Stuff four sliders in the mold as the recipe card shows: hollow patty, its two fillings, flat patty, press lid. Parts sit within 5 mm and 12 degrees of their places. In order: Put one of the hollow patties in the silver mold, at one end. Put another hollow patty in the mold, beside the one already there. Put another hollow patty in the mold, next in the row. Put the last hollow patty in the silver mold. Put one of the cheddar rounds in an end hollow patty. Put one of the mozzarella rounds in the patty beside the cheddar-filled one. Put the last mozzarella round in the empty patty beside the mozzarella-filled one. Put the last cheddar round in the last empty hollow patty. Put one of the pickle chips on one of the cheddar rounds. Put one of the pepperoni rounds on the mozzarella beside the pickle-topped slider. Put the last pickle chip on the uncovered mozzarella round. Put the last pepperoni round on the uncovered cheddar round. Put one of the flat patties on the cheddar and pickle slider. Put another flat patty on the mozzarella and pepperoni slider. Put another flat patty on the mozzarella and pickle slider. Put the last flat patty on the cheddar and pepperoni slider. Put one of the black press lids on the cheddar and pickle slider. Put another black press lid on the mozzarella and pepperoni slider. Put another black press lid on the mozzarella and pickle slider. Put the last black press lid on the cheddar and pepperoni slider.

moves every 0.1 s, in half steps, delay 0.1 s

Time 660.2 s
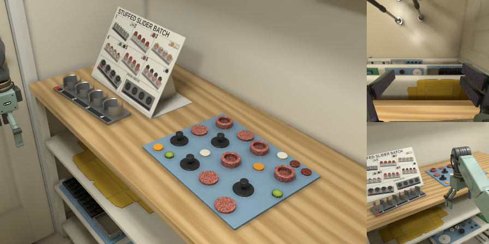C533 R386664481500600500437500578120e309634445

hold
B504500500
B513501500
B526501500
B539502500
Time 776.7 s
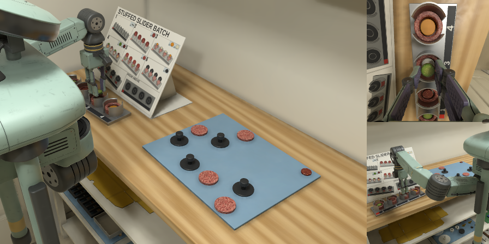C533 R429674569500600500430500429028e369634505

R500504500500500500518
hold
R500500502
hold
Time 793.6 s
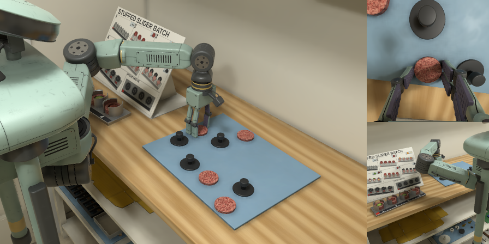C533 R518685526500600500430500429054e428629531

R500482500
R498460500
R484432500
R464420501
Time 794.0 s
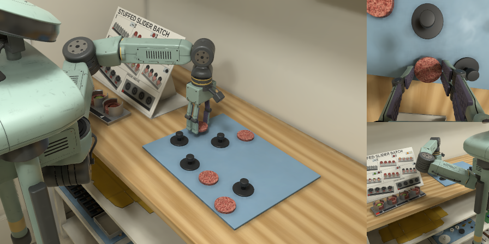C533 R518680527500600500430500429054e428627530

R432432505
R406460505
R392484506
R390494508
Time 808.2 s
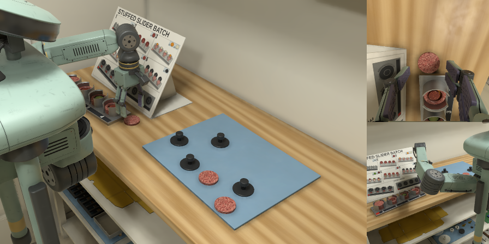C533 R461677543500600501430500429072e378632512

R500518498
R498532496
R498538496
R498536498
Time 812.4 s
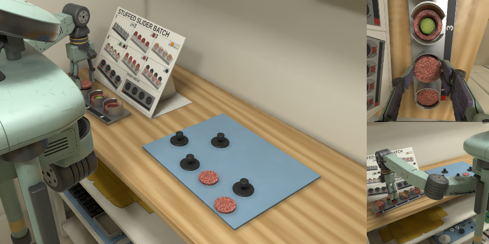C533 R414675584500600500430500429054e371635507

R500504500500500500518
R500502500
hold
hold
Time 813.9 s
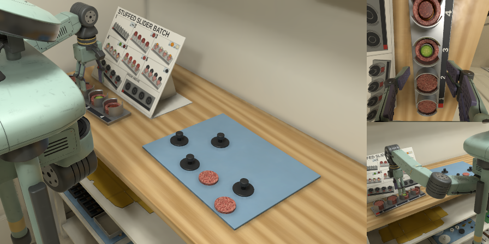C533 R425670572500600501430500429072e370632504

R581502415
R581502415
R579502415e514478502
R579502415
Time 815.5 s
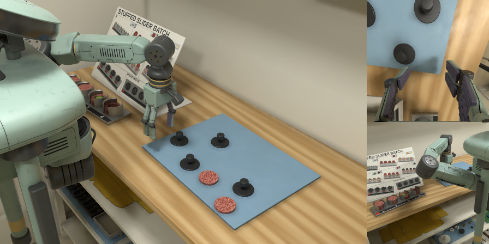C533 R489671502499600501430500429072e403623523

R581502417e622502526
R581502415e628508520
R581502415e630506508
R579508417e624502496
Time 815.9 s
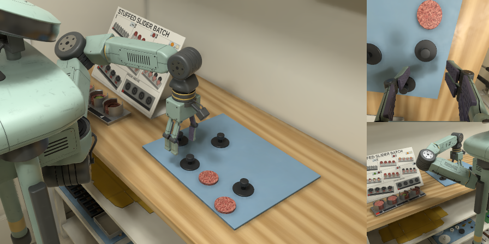C533 R506672485499600500430500429072e429623528

R573512423e622514492
R555514439e594520493
R535516463
R516512484
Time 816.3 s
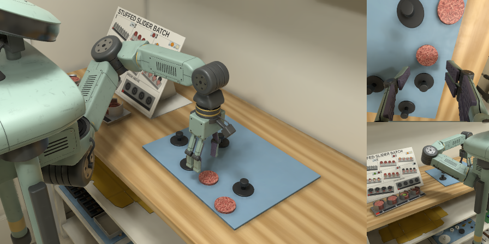C533 R520674469499600500430500429072e453625527

R506504496
hold
hold
hold
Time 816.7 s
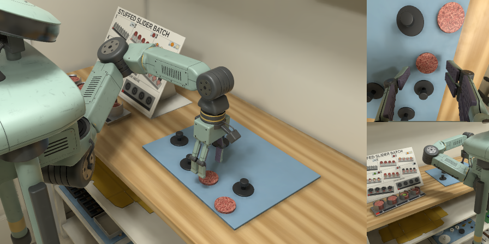C533 R522675467500600500430500429072e456626526

R502516502
R502532502
R502540502
R502536500
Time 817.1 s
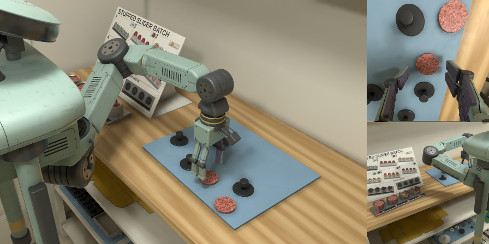C533 R523678467500600500430500429072e456627527

R500526500
R500518500
R500510500
R500506500
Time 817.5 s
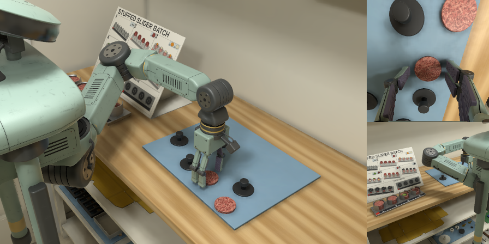C533 R523684467500600500430500429072e456629528

hold
R500502500
R500500500500500500481
hold
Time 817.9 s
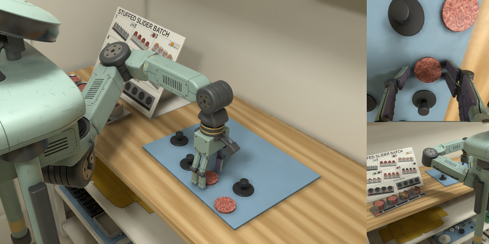C533 R523685467500600500430500429072e456630528

hold
hold
hold
hold
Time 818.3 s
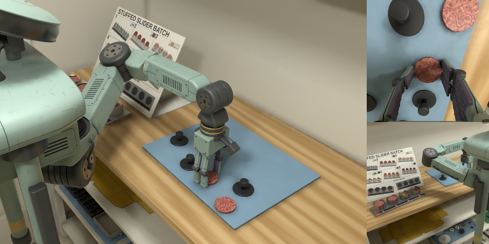C533 R523685467500600500430500429054e456630528

hold
hold
R500484500
R498462502
R486432512
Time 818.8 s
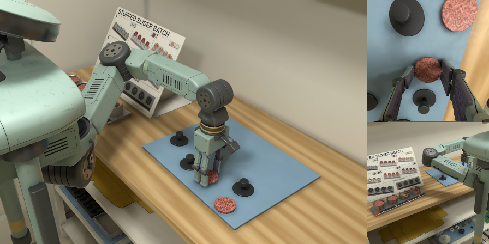C533 R523683467500600500430500429054e456629528

R472418528
R451436553
R435466573
R423490583
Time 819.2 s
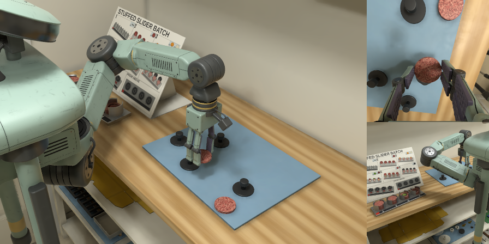C533 R516669474500600500430500429054e448625528

R419498585
R421502585e380514500
R421502587e374506488
R419500587e374492472
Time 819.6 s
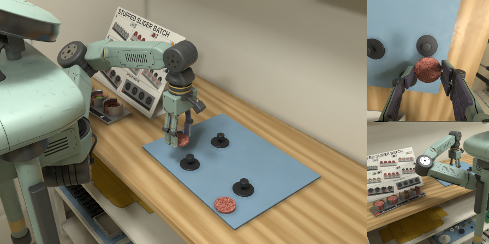C533 R500669492501600500430500429054e425631531

R419500583e383502468
R421500583e389496460
R421500585e401500458
R421500585e409490449
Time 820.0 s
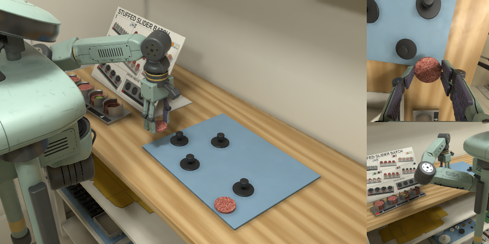C533 R484669509501600500430500429054e400631525

R423502583e421504455
R423500583e431500453
R423500583e441494453
R419500585e449504461
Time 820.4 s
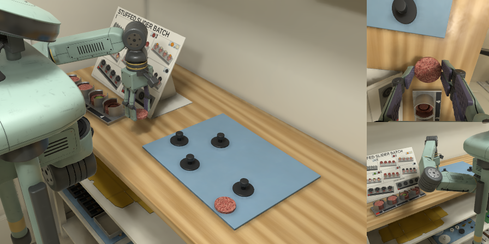C533 R468669527500600499430500429054e383632516

R423500583e459500465
R421500587e465490463
R421498587e474494470
R421500583e480510484
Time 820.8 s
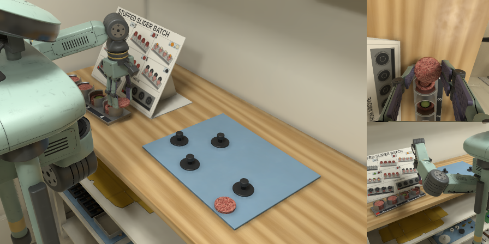C533 R452669544500600499430500429054e373631508

R423502585e486510490
R425506583e492490486
R427510579e496488490
R443514561e498496496
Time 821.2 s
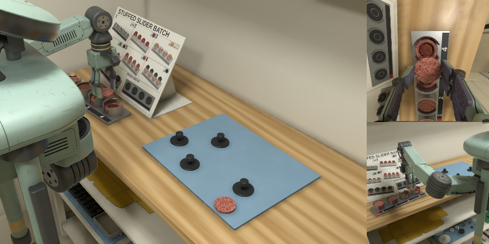C533 R436670561500600499430500429054e370632504

R465516541e498508502
R488510518
hold
hold
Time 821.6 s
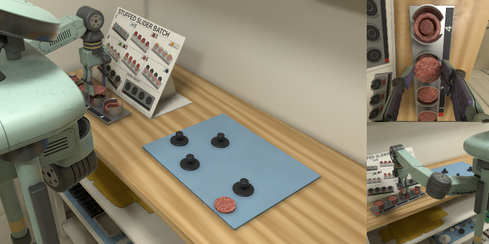C533 R429672569500600500430500429054e369632504

R500500500
hold
R500508500
R500514500
R500516500
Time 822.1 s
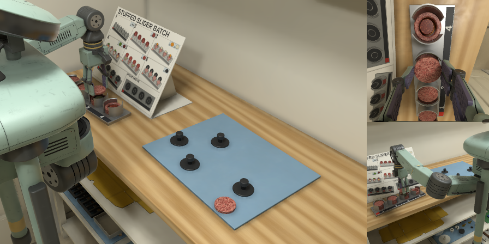C533 R429672569500600500430500429054e369632504

R500514500
R502510500
R500506500500500500518
hold
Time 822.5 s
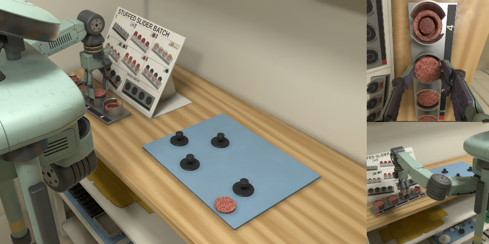C533 R429675569500600500430500429054e369634504

hold
hold
hold
hold
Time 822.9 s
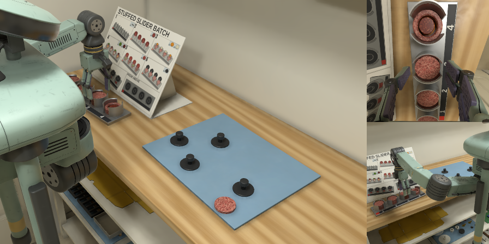C533 R429675569500600500430500429072e369634504

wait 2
R504486496
R514472486
R537470455
R559480427
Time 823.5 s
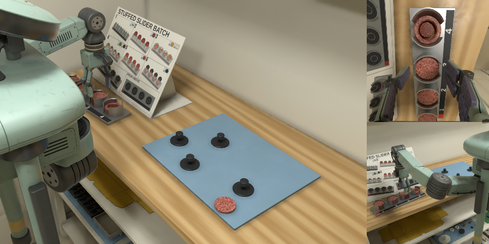C533 R431672566500600500430500429072e369633504

R571492411
R575498407
R577502405
R577502405e518474504
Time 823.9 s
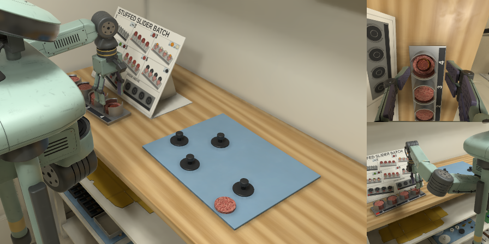C533 R445670549500600501430500429072e370629502

R577502407e522476510
R577502407e528502532
R577502407e537504539
R577502407e545494537
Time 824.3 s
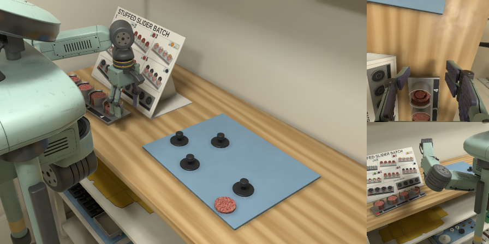C533 R461671529500600501430500429072e374625505

R575502407e557498545
R577502405e567494547
R577502407e577494551
R577500407e589490549
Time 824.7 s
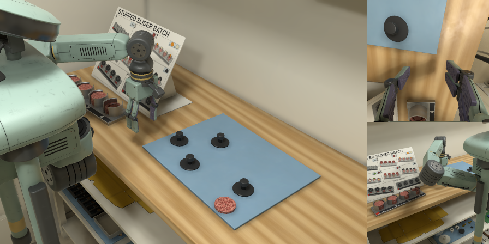C533 R476671510499600501430500429072e385624514

R577502407e601498550
R577502407e613500548
R575502407e625508544
R575502407e637512538
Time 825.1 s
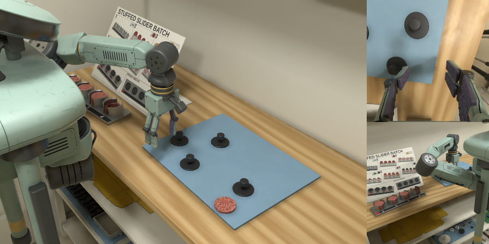C533 R491671491499600501430500429072e406622523

R577502407e638504524
R577500407e642500510
R575502407e638500496
R575502407e640506486
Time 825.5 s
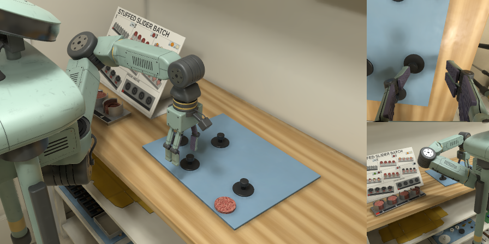C533 R506671472499600501430500429072e434623528

R577502407e640508474
R577502407e629502462
R577508409e627514456
R573512413e615516452
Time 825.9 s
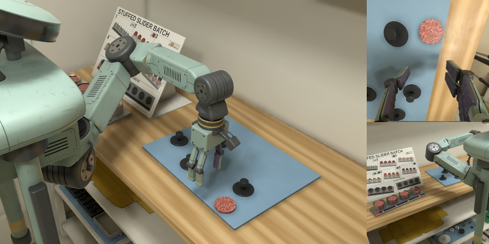C533 R522672453499600501430500429072e463623523

R555516433
R535516459
R514510484
hold
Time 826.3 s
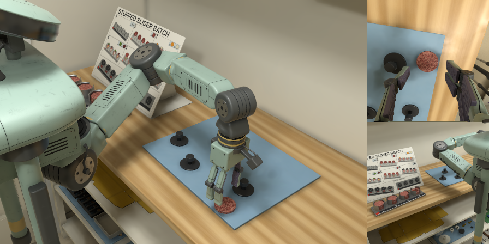C533 R532675441499600500430500429072e480625514

hold
hold
R502516502
R504532502
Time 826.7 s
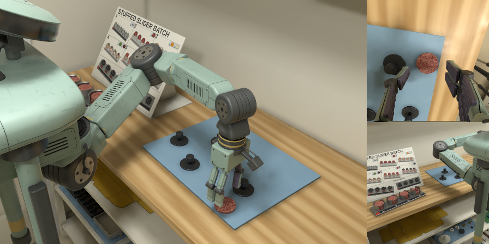C533 R532675440500600500430500429072e481625514

R502538500
R500536500
R500528500
R500520500
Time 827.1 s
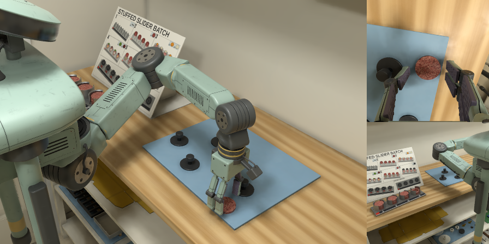C533 R532683441500600500430500429072e482628515

R500512500
hold
hold
R500500500500500500481
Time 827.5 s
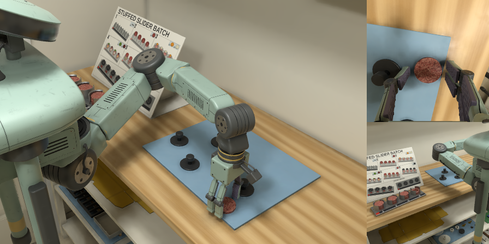C533 R532685441500600500430500429072e482629515

hold
hold
hold
hold
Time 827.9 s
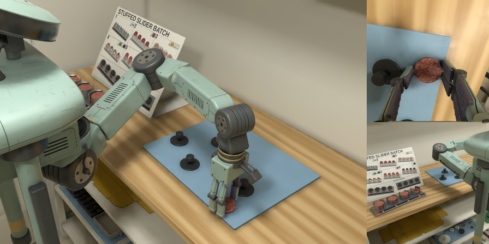C533 R532685441500600500430500429054e482629515

hold
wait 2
R500482500
R498460504
R488432516
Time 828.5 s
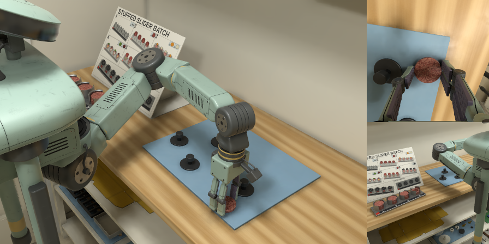C533 R532683441500600500430500429054e482629515

R474418532
R453436559
R437470581
R427494593
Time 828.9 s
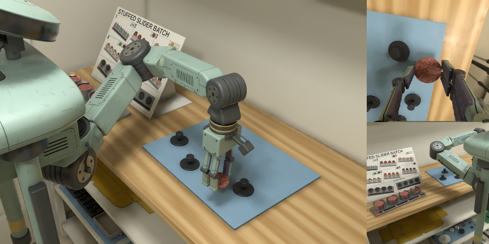C533 R525669449500600500430500429054e473624518

R427500593
R425500593e397544546
R427500593e383528534
R425502595e364508518
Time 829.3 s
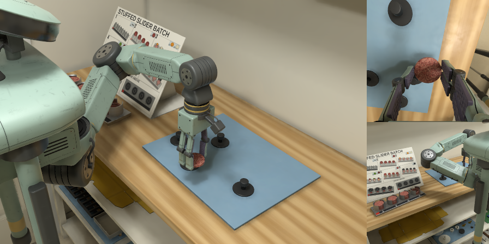C533 R511668468501600500430500429054e452630529

R423502597e350492502
R425502595e360502494
R427500593e368502482
R425502593e368498470
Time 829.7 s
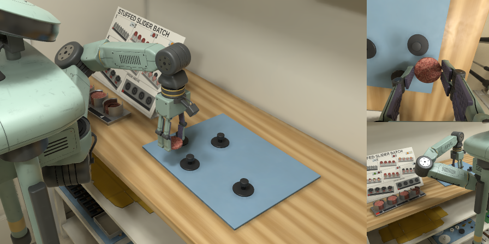C533 R495669488501600500430500429054e423632531

R427500591e377492460
R427500593e385486450
R427500595e399498452
R427500595e411496449
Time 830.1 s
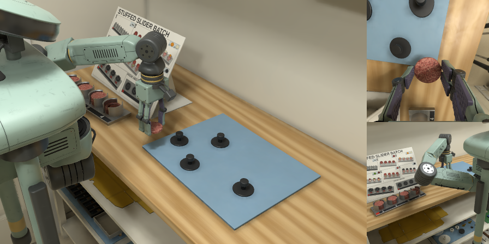C533 R480669507500600500430500429054e397631524

R427500593e425500453
R425500593e433488447
R427500591e447498457
R427500593e462506469
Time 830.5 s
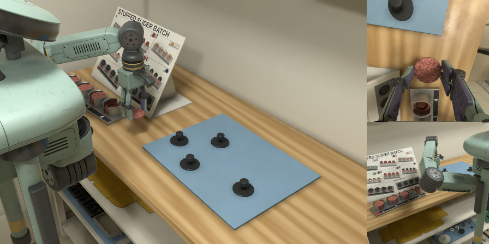C533 R465669527500600499430500429054e380631514

R429502595e468496468
R427506595e474494472
R429510591e480506482
R447514569
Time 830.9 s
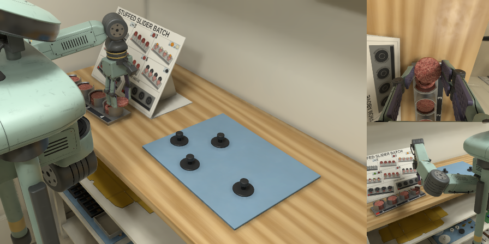C533 R450669546500600499430500429054e373631507

R469516542
R488510520
hold
hold
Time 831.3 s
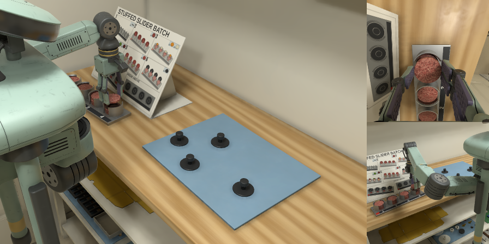C533 R444672554500600500430500429054e371634506

hold
hold
hold
R500508500
R500514500
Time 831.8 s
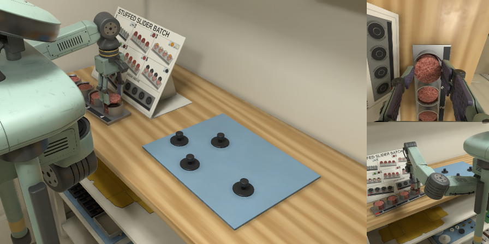C533 R444672554500600500430500429054e371634507

R500516500
R500514500
R498510498
R498506498500500500518
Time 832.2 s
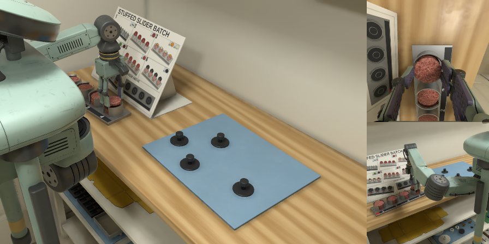C533 R445675554500600500430500429054e371635507

R500502500
hold
hold
hold
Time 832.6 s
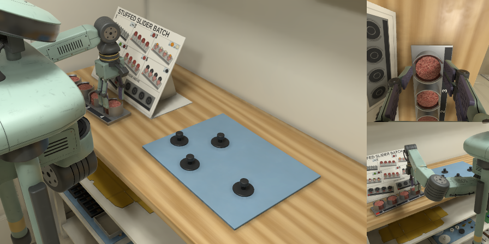C533 R444675554500600500430500429066e370636507

hold
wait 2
R504486496
R514474490500500500470
R542472471
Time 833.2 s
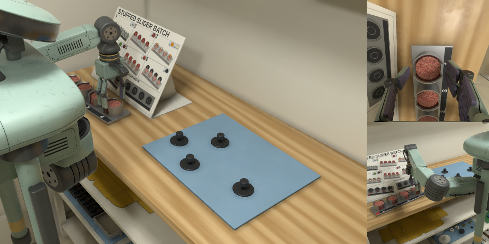C533 R445675554500600500430500429072e371635507

R569482451
R585492439
R587500439
R587502439
